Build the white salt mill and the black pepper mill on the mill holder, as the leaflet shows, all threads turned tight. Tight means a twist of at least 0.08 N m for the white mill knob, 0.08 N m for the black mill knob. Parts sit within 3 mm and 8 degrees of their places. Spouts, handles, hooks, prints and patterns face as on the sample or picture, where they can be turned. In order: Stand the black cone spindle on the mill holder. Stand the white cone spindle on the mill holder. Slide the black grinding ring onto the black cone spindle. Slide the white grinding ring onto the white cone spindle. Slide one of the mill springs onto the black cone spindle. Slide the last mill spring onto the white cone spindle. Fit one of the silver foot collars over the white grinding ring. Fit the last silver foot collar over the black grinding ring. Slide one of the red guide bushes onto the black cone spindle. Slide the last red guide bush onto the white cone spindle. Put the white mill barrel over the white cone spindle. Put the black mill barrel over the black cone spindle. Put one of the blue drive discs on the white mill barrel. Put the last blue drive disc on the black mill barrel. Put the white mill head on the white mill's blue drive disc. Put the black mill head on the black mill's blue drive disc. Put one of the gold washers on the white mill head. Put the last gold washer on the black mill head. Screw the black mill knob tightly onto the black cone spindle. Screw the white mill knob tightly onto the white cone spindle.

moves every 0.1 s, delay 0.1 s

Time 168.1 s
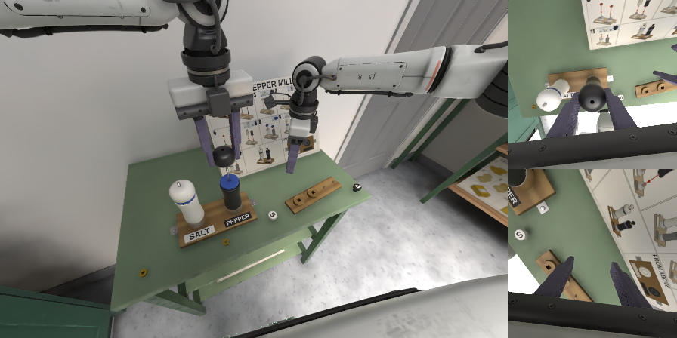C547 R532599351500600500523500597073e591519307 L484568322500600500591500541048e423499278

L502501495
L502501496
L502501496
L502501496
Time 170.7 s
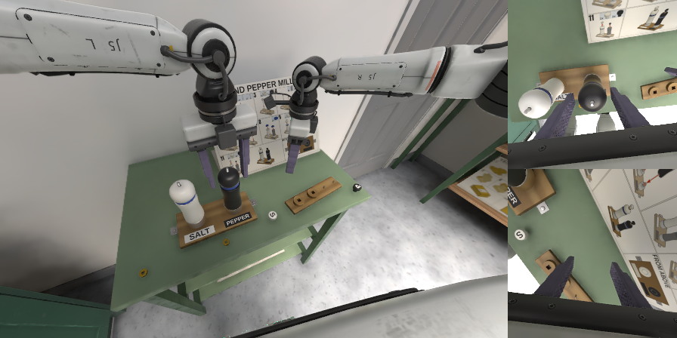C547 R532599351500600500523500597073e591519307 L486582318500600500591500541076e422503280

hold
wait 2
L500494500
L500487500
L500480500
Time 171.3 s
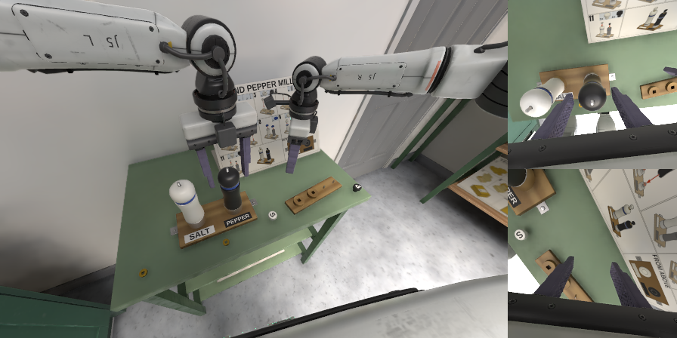C547 R532599351500600500523500597073e591519307 L486580318500600500591500541075e422503279

L499476497
L496478489
L493485479
L485496468
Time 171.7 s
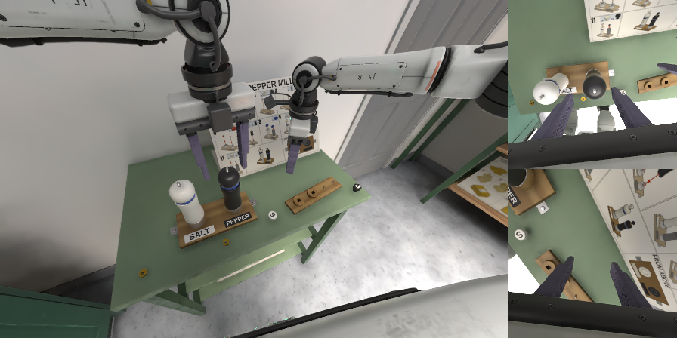C547 R532599351500600500523500597073e591519307 L484571315500600500591500541075e421499277

L478506461500500500460e469492480
L473515461500500500460
L469522464499500500460
L467528469
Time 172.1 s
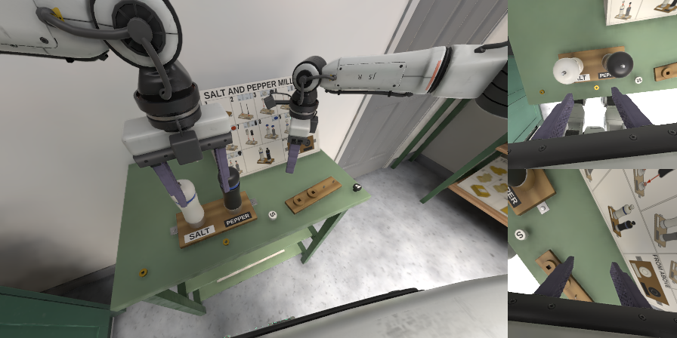C547 R532599351500600500523500597073e591519307 L474574299500600501591500541075e408496269

L466531472499500500462
L466532475e469514481
L465534478e471515480
L464535480
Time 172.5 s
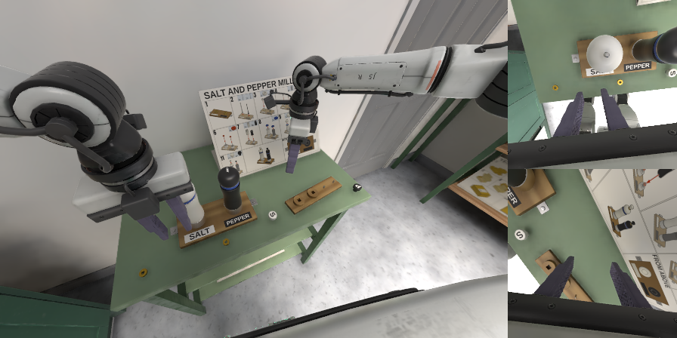C547 R532599351500600500523500597073e591519307 L459588287500600500591499541032e393502261

L465535482
L466534484
L468532486
L472528488e483517478
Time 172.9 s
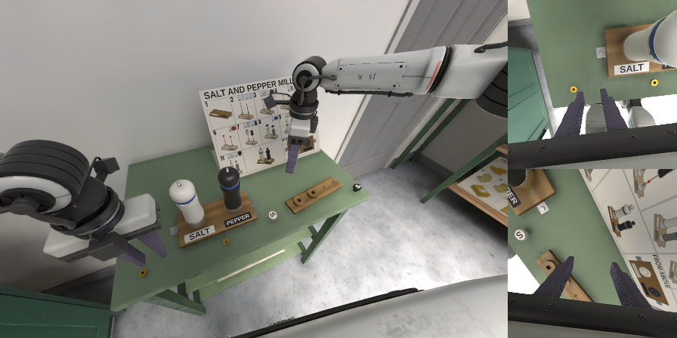C547 R532599351500600500523500597073e591519307 L444604279501600500591499541032e380512250

L478522491
L486514495
L492508497e494510493
L496504498
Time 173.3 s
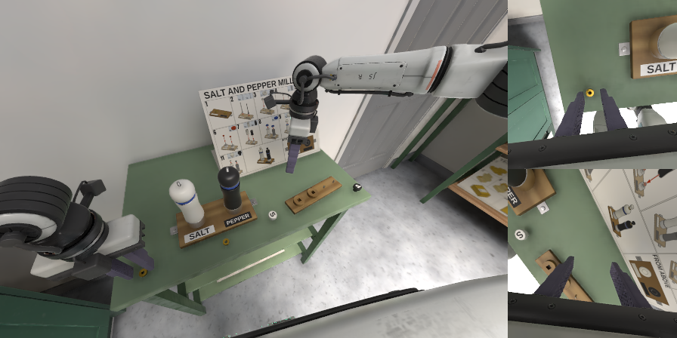C547 R532599351500600500523500597073e591519307 L435612276501600500591499541032e373519242

hold
hold
hold
L500504501
L500509500
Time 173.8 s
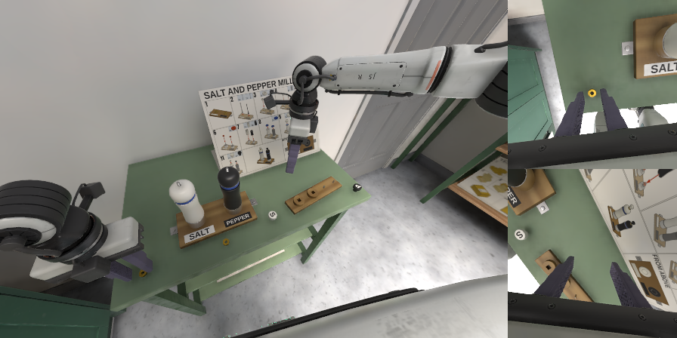C547 R532599351500600500523500597073e591519307 L435613275500600500591500541032e373521241

L500511500
L499509500e500509502
L499505500
hold
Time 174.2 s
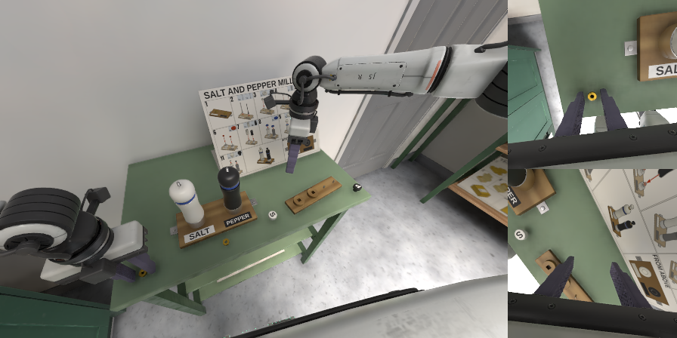C547 R532599351500600500523500597073e591519307 L435617275500600500591500541032e373523242

hold
L501500500500500500477
hold
L500500500
hold
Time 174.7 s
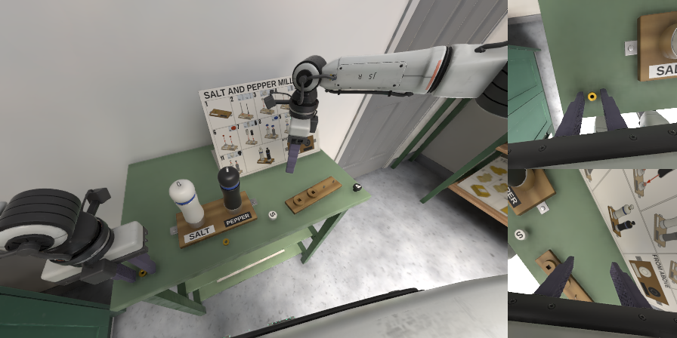C547 R532599351500600500523500597073e591519307 L435617275500600500591500541025e372524242

hold
hold
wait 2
L500495500
L500489500
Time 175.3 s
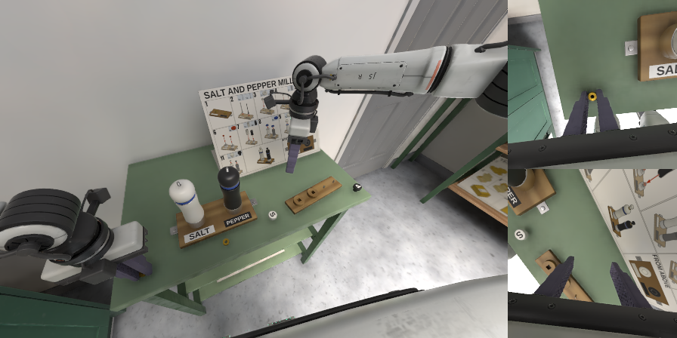C547 R532599351500600500523500597073e591519307 L435617275500600500591500541017e372524242

L501479502
L503470506
L506462511
L508457515
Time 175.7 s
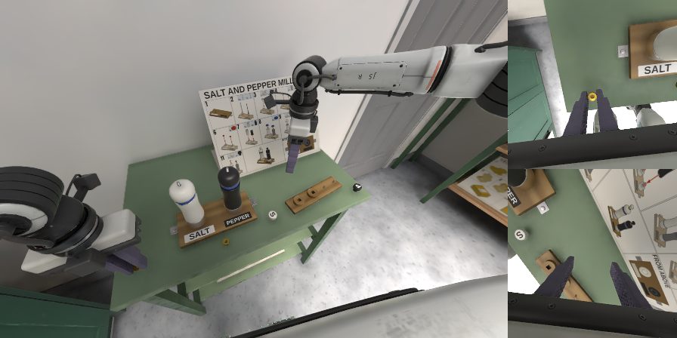C547 R532599351500600500523500597073e591519307 L436606277500600500591500541017e372520240

L511457519e512476511
L513459522e515475514
L514460525
L516462527
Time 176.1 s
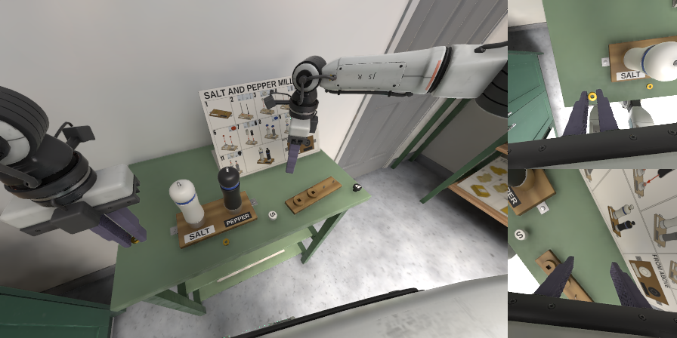C547 R532599351500600500523500597073e591519307 L441587286500600500591500541017e377511245

L519465529
L520469530
L521475530
L522481530e527486522
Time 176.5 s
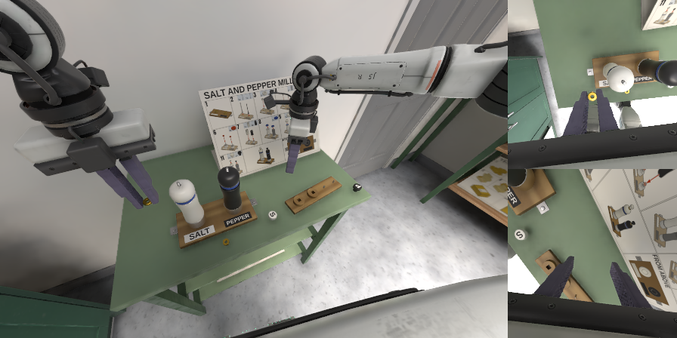C547 R532599351500600500523500597073e591519307 L449572299500600499591500541017e387503254

L521489525
L518495519
L513500512
L508502508
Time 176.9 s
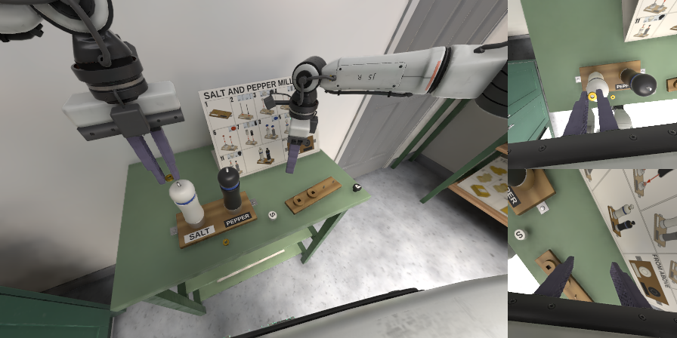C547 R532599351500600500523500597073e591519307 L458568309500600499591500541017e397499263

hold
hold
hold
L500500500
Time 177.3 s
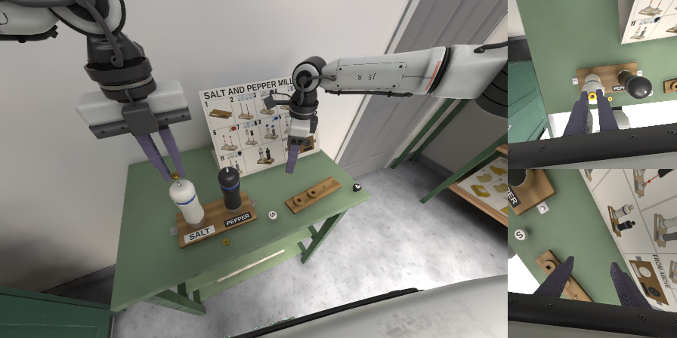C547 R532599351500600500523500597073e591519307 L459569310500600500591500541017e399499265

hold
L501501498
L501502497
L501502496
L501503496
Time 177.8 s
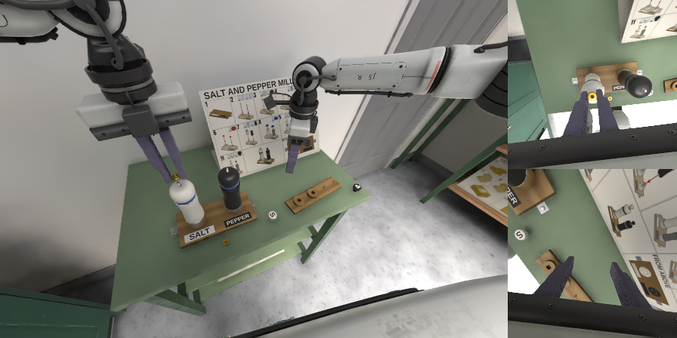C547 R532599351500600500523500597073e591519307 L460569309500600500591500541017e399499265

L501504497
L501504498
L501505499
L500505500
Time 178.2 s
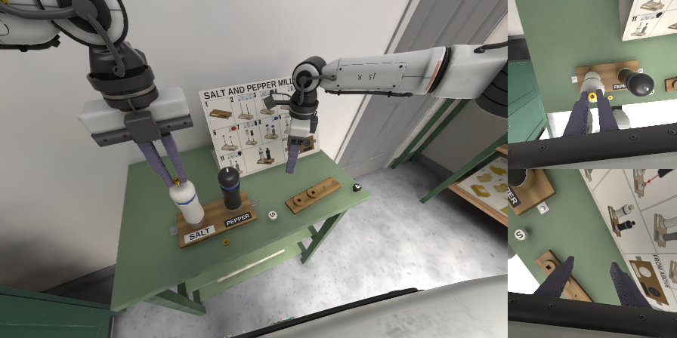C547 R532599351500600500523500597073e591519307 L460571308500600500591500541017e399500264

L500505500
L500505500
L500505500
L500504500
